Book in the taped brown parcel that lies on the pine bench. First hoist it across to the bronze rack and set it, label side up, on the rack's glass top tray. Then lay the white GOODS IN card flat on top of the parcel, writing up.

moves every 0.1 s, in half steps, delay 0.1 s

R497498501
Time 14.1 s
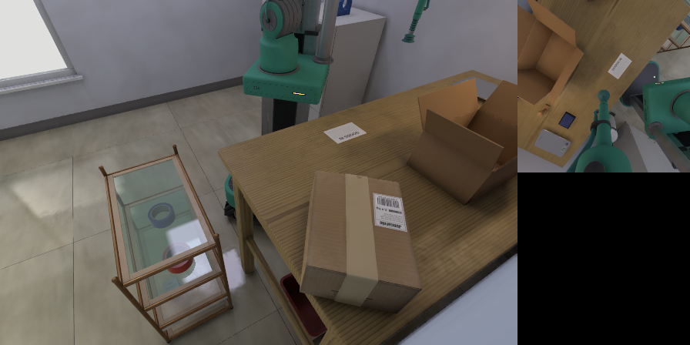C543 R601560438500600500405500530040e532468503

R494500493
R487504479
R477510457
R468518438
R461524424
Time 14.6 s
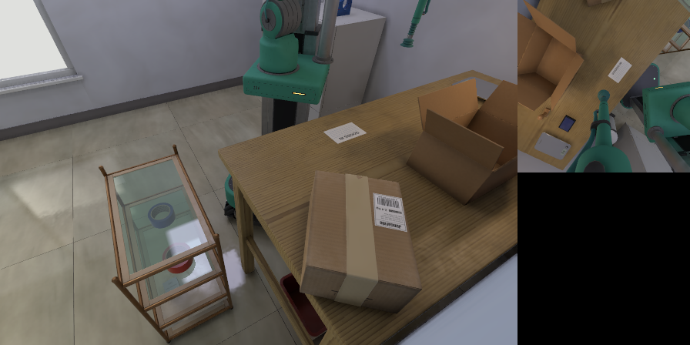C543 R598562431500600500405500530040e533468501

R455526414
R453528409
R453530409
R453530409
R453530409
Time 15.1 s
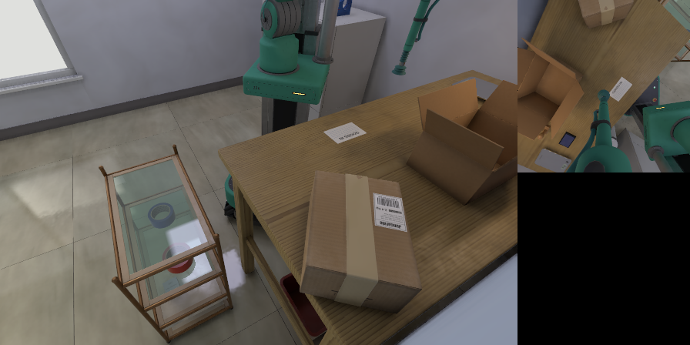C543 R586571406500600501405500530040e537472488

R455530410
R455530410
R453530409
R453532409
R455530410
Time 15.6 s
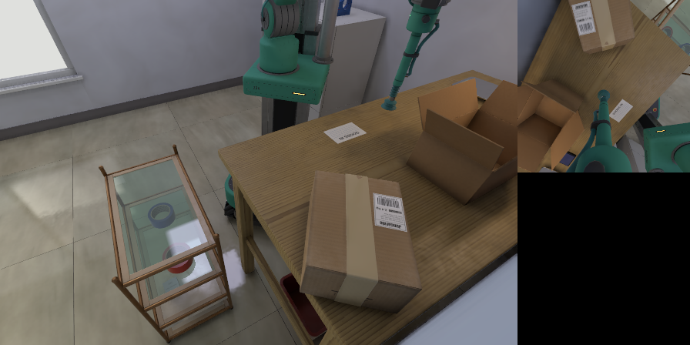C543 R573580380500600501405500530040e538480469

R455530410
R452530411
R452528411
R456526413
R458526418
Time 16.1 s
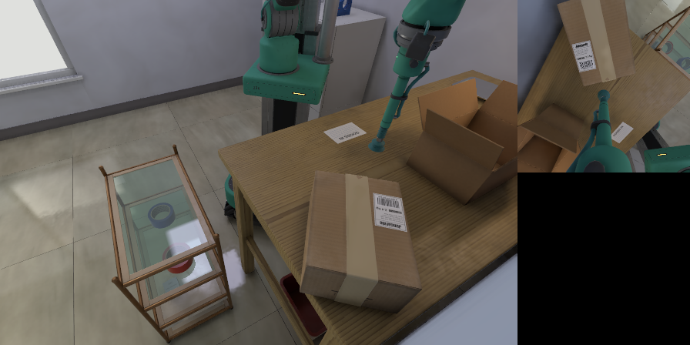C543 R560589355500600501405500530040e537494448

R461524426
R466520434
R469516441
R473516447
R476518455
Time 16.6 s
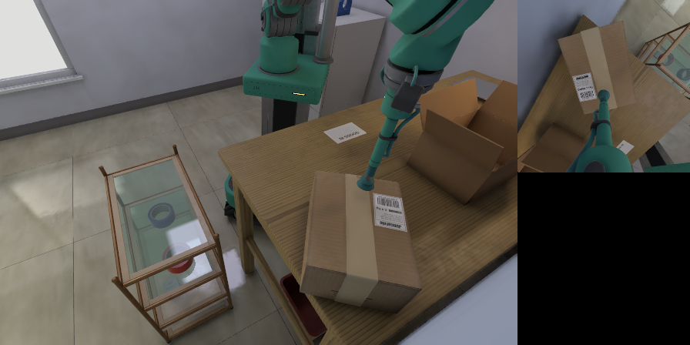C543 R551595335500600501405500530040e535513431

R480518461
R485518474
R491520485
R494508493
hold
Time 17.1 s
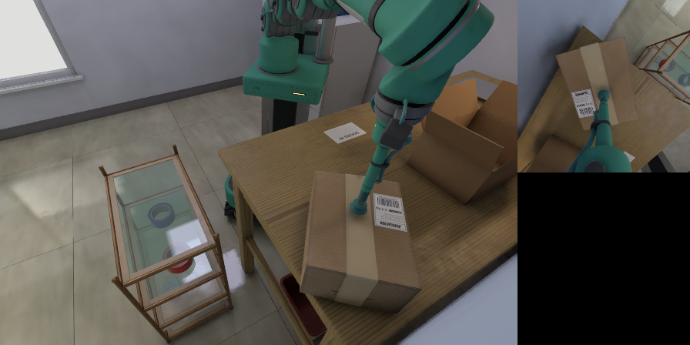C543 R547601327500600500405500530040e533530422

R499496502
hold
hold
hold
R498496504
R498494505
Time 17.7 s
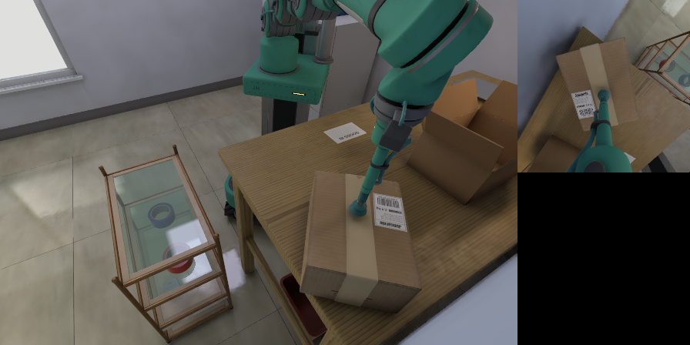C543 R547601327500600500405500530040e533530422

hold
hold
hold
hold
R499504502500500500460
R499512502
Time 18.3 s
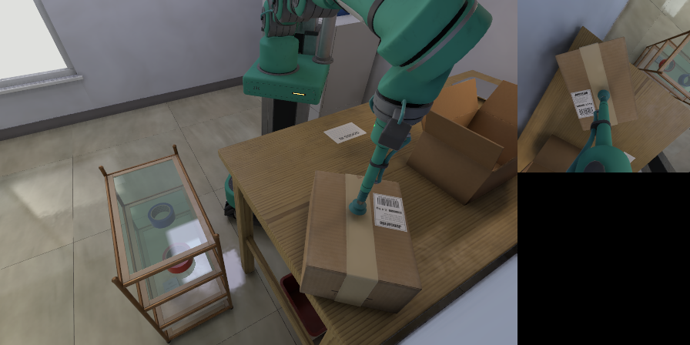C543 R547601327500600500405500530040e533529422

R499516502
R499512502
R499510502
R499506502
R499506502
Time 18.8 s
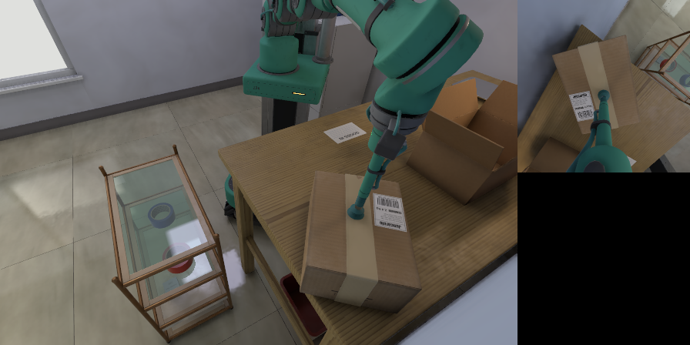C543 R547605327500600500405500530000e533530422

hold
hold
R497492503
R490474507
R472452514
R453438523498498499500
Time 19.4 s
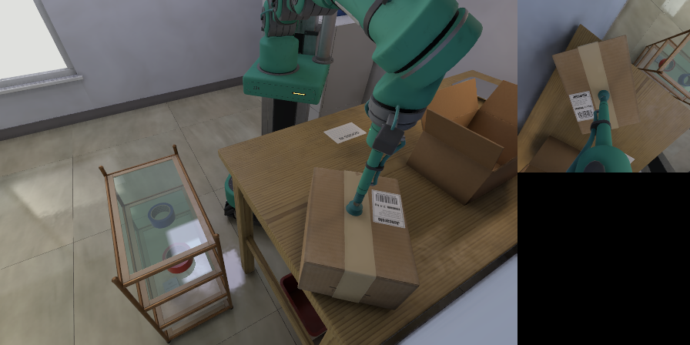C543 R545602328500600500405500530000e532528423

R438442532498496499500
R429452537500494500500
R423462540502492501500
R413468544502490501500
R409472547502488501500
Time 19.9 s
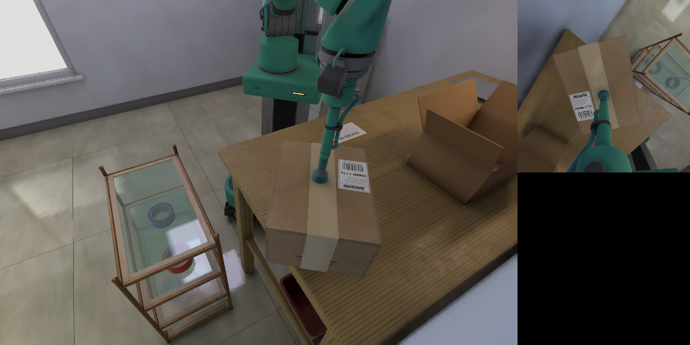C543 R526589338500600500403500524000e524508433

R406476548500488500500
R406482548500488500500
R406486550502488501500
R405490548502488501500
R405494548502488501500
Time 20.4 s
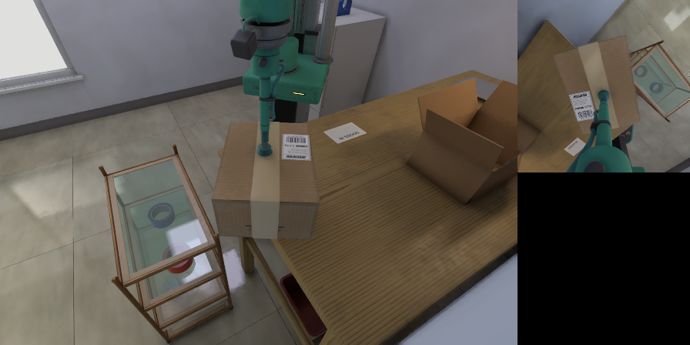C543 R500585352501600500401501512000e512494445

R404498549501488503500
R406500550499488502500
R406506548500488500500
R406510548502488501500
R406514548502488501500
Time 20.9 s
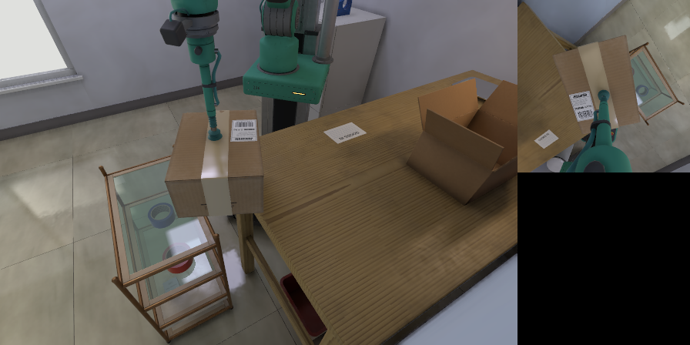C543 R473586366501600499400501500000e502488455

R406518548500488500500
R407522547500488500500
R409528547501488503500
R410534545501488503500
R413538544500488500500
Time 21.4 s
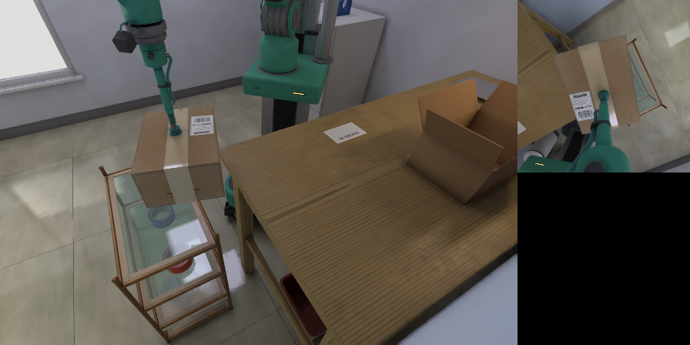C543 R447593379500600500401500488000e491488460

R417546544500488500500
R418552542501488503500
R421558540501488503500
R427564538500488500500
R432570535500488500500
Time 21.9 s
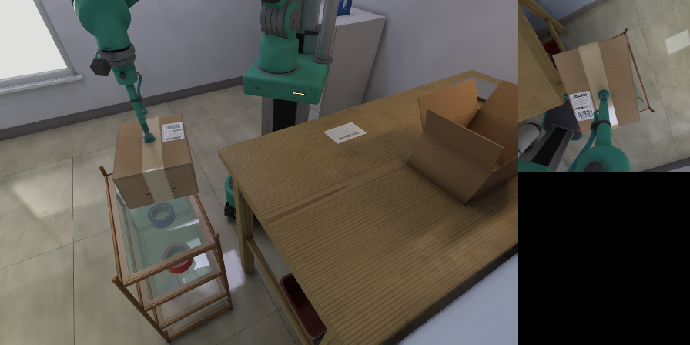C543 R425608391500600500403500476000e479493461

R438576532499488502500
R446582529499488502500
R452588525500488500500
R461594520500490500500
R467594516499492502500
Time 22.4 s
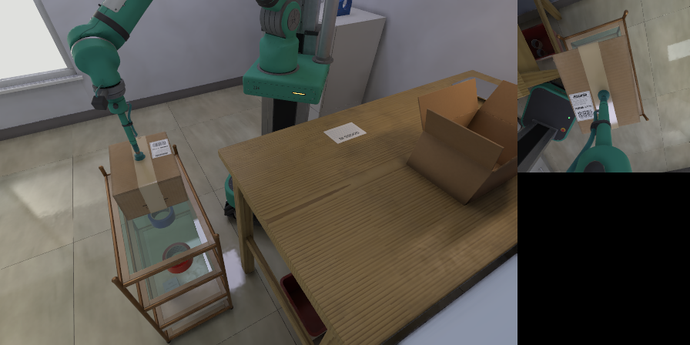C543 R409632399501600500407501464000e467505459

R476590514499494502500
R483580508
R490564502
R496548500
R499534502500500500500
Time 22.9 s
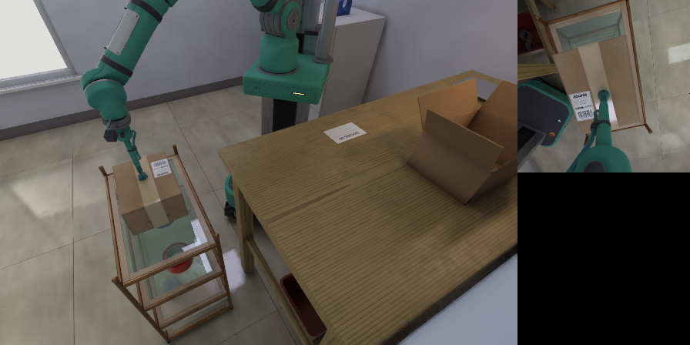C543 R404655402500600500408500461000e459519455

R499522502
R498514499
R498514499
R500508500
R500500500
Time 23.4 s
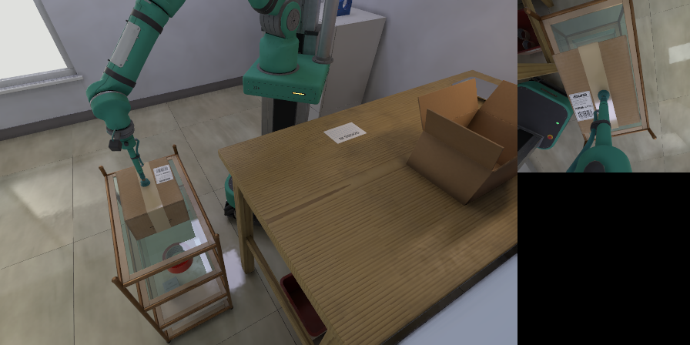C543 R403661402500600500408500461000e457524454

hold
hold
R500500500500500500530
hold
hold
R500496500
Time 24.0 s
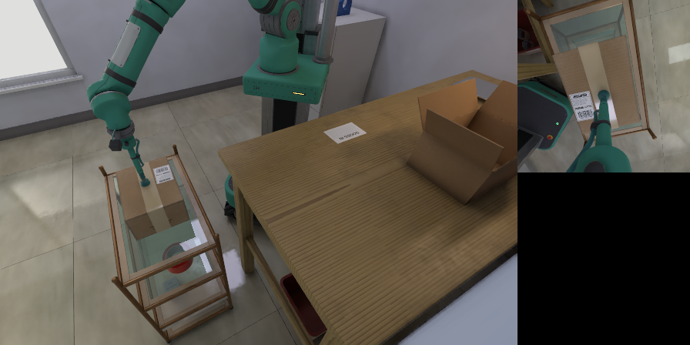C543 R403661402500600500408500461040e457524454

R504482502
R508464501
R524446504
R542432510
R558424512
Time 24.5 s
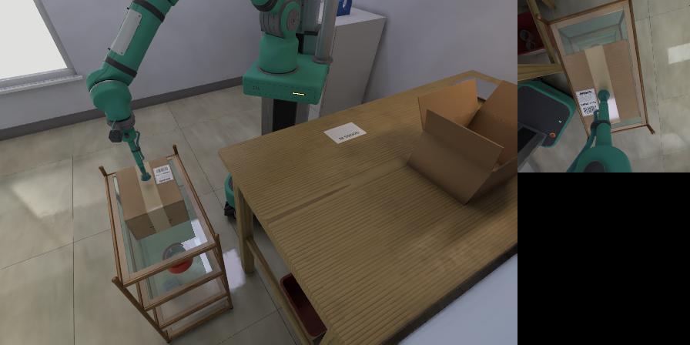C543 R407652402500600500408499461040e460518456

R572426514
R582430517
R589436517
R593442517
R593446517
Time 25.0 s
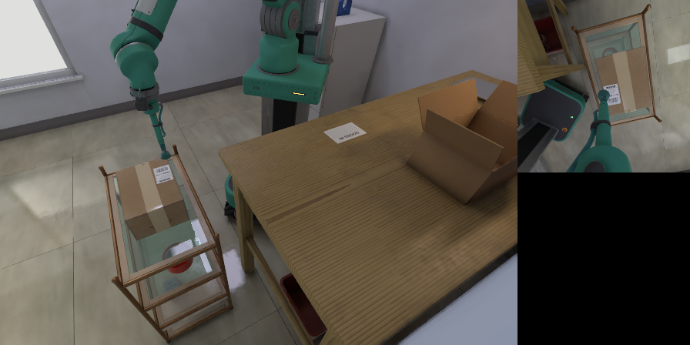C543 R429633407499600499408499461040e475497464

R597452519
R599458519
R599464519
R600468520
R603472519
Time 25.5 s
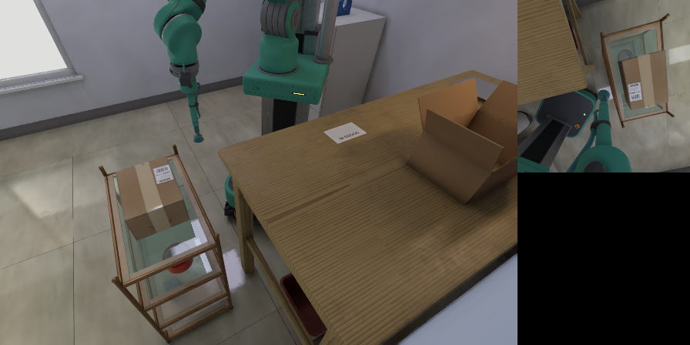C543 R456622412499600499408499461040e493483474

R603476519
R605482520
R605484520
R605488520
R605492520
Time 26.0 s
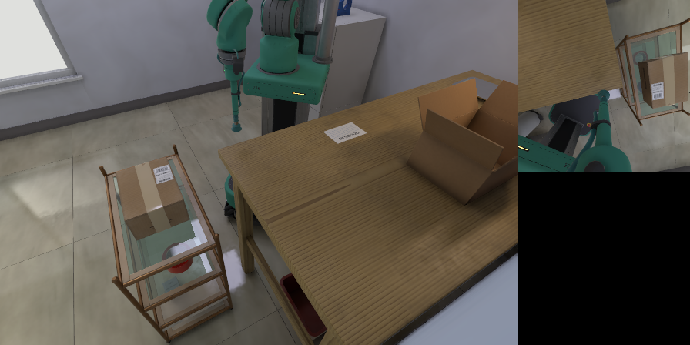C543 R485616417499600499408498461040e508476485

R606496518
R606498518
R605500520
R605500520
R606504518
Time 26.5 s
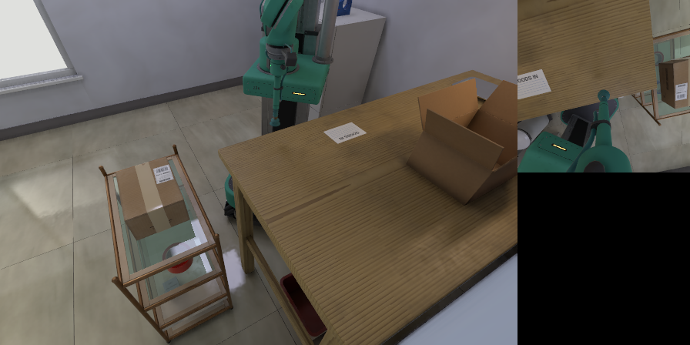C543 R515616423498600500408498461040e518473493

R604506517
R603508519e522508505
R606510518
R606514518
R604516517
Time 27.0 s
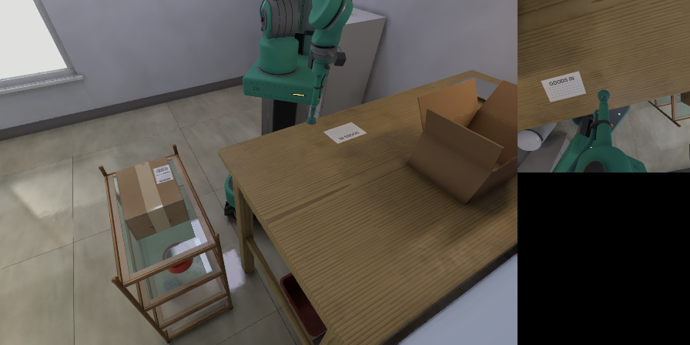C543 R545618429498600499408498461040e525474495

R599520518
R594522515
R578526512
R560528509
R534528506
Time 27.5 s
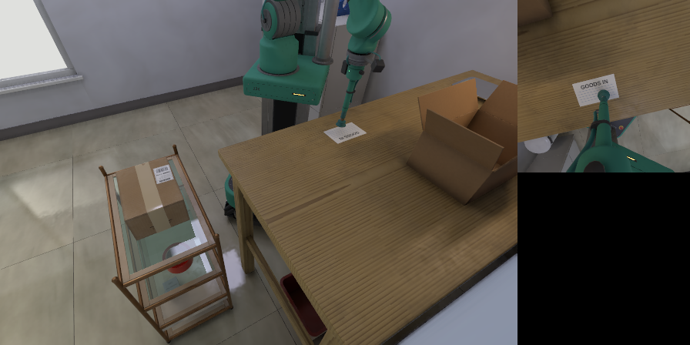C543 R569625433498600500408499461040e535477490

R516522503
R504510500
R500502500
hold
hold
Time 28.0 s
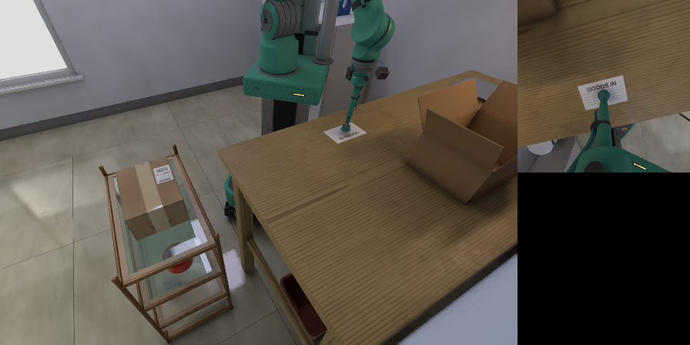C543 R573629434500600500408500461040e538480487

hold
hold
R498500499
hold
R498500499
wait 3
R500506500
R500516500
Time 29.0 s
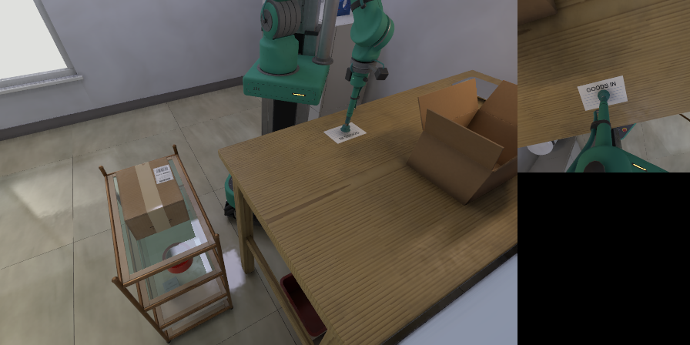C543 R573629434500600500408500461040e538480486

R498518499
R498512499
R500506500
hold
R497500501
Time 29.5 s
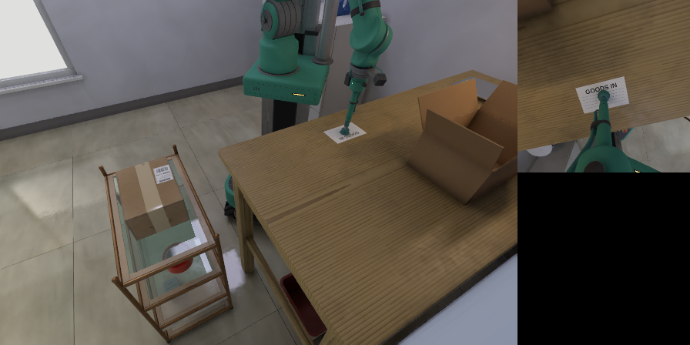C543 R573633434500600500408500461040e540482484

R497500501500500500460
hold
hold
hold
hold
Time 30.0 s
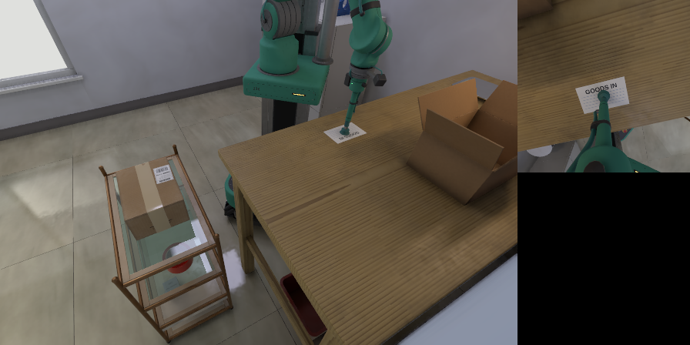C543 R573633434500600500408500461000e540482484

hold
hold
hold
R496486498
R491470496
R473454486
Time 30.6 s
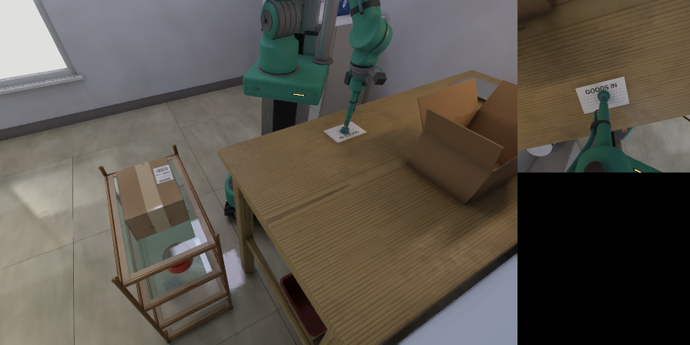C543 R573631433500600500408500461000e539481485

R454446475500504500500
R432448466502510501500
R416458458501516503500
R408468455501522503500
R406474456499526502500
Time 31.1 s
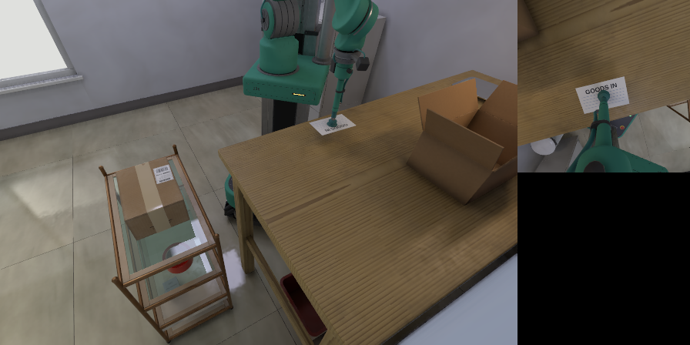C543 R556619425501600500405501470000e530476489

R405480458498528504500
R402486459500528504500
R401492461501528503500
R401494463499528502500
R400496464498528504500
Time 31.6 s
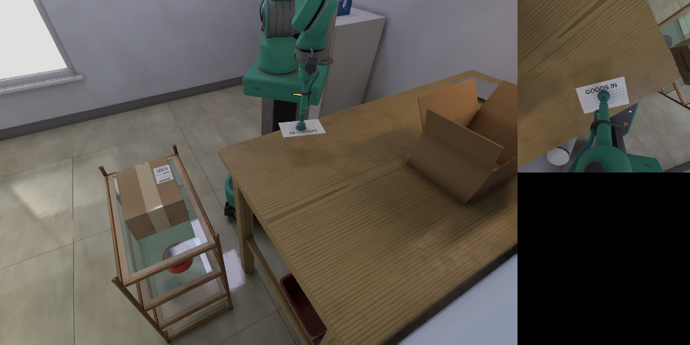C543 R529615413501600501400501496000e522476486

R399498466498528504500
R398502468499528502500
R397504470499528502500
R397506472500528504500
R397508476500528504500
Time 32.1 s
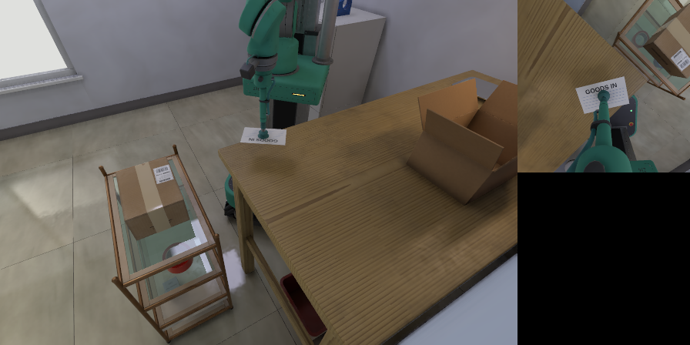C543 R500615404501600500403501524000e513479479

R398510479499528502500
R398512479499528502500
R397514481499528502500
R395516484499528502500
R396520487498528504500
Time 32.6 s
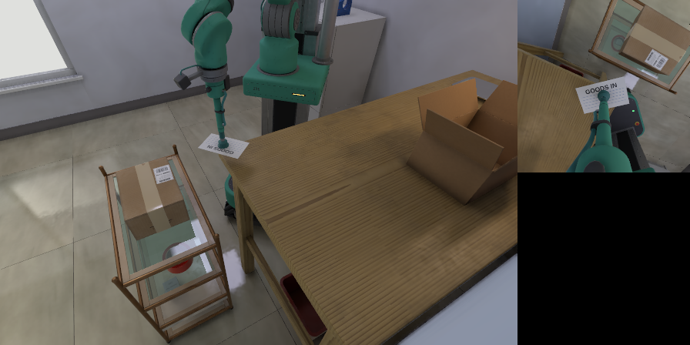C543 R471619397501600501413501549000e501484469

R398522488498528504500
R399524490499528502500
R398526494499528502500
R399530497499526502500
R400534498499528502500
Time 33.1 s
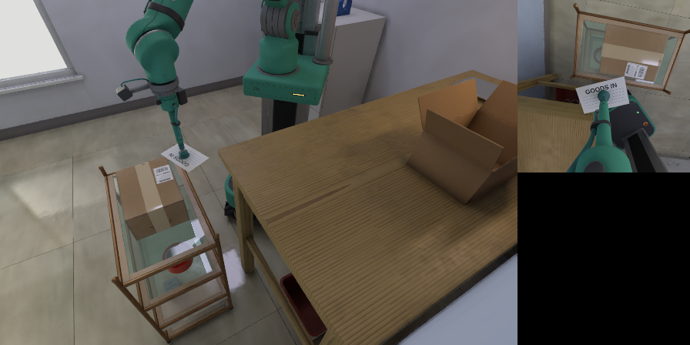C543 R442626395501600501429500571000e486494462

R402538500498528504500
R403540501498528504500
R406546504499528502500
R410554506499526502500
R414560506498520504500
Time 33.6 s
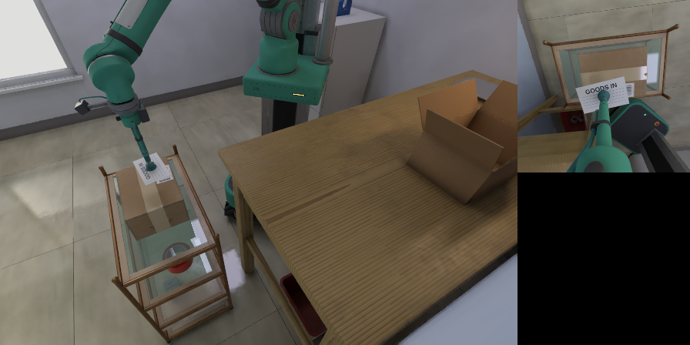C543 R415639395501600501451500587000e469509456

R422564507498514504500
R438566506498508504500
R456562507
R474554504
R486542502
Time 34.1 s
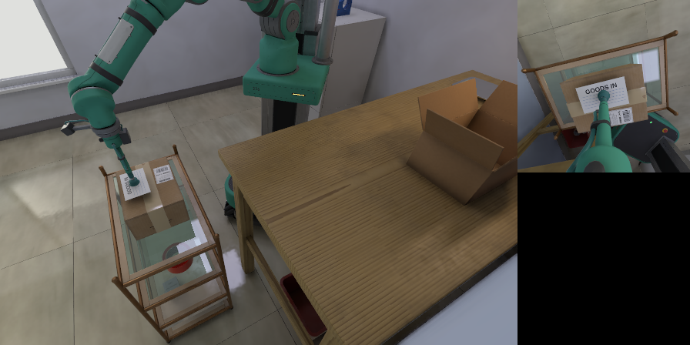C543 R398657396500600501459500591000e456527453

R495528502
R497518501
hold
hold
R502504501500502500530
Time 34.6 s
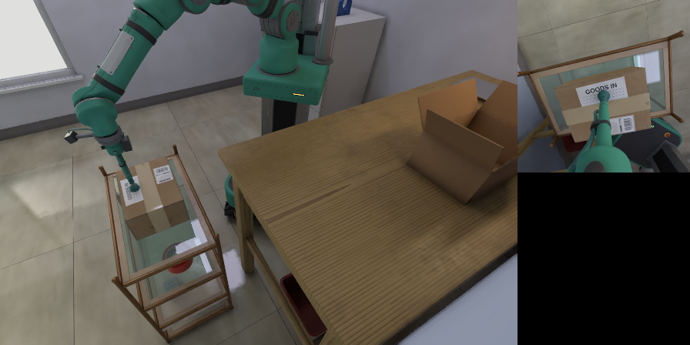C543 R396662396500600500459500591000e454532452

R502502501
hold
R502498501
R502486501
R502470501
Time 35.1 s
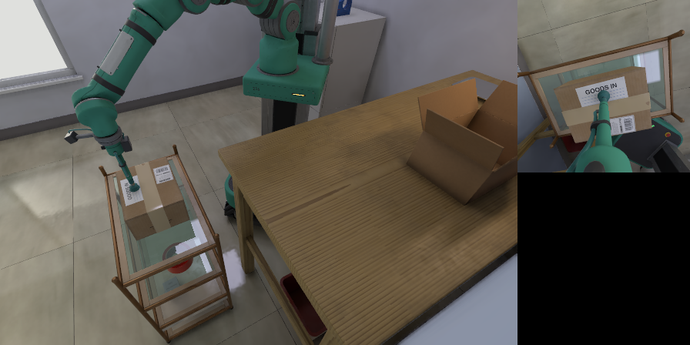C543 R396662396500600500460500592040e454532452

R500452500
R500434500
R499422502
R501420503
R501430503
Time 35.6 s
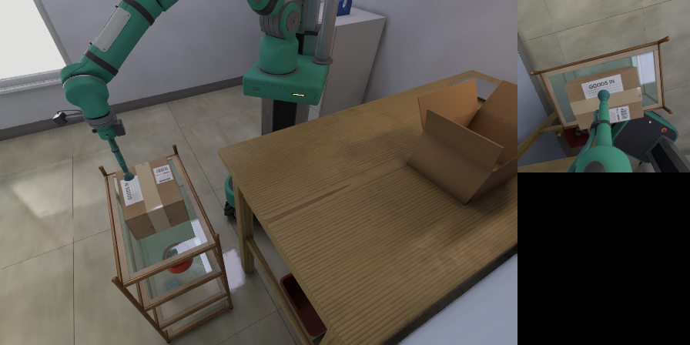C543 R396646396499600500460500592040e457523455

R502444501501500498500
R502460501
R500472500
R500484500
hold
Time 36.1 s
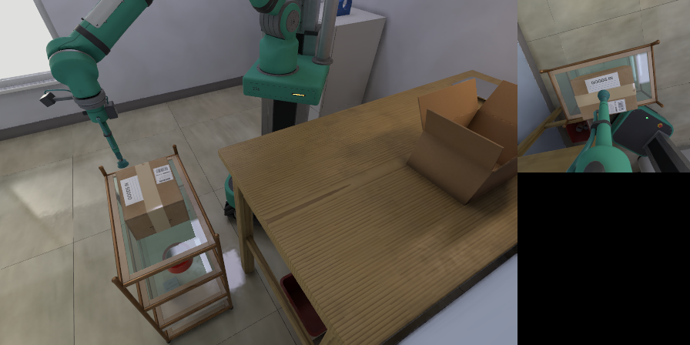C543 R396634396500600500460500592040e459516457

hold
hold
hold
R501498503
hold
hold
R502496501
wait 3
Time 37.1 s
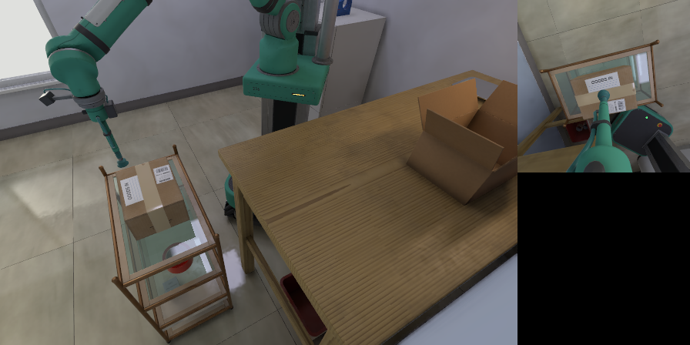C543 R396634396500600500460500592040e459516457

hold
hold
hold
hold
hold
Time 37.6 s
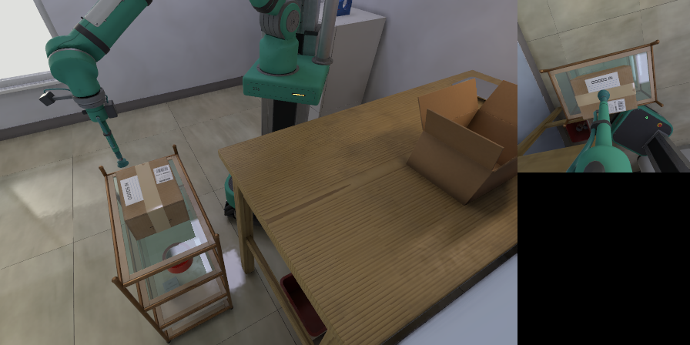C543 R396634396500600500460500592040e459516457

hold
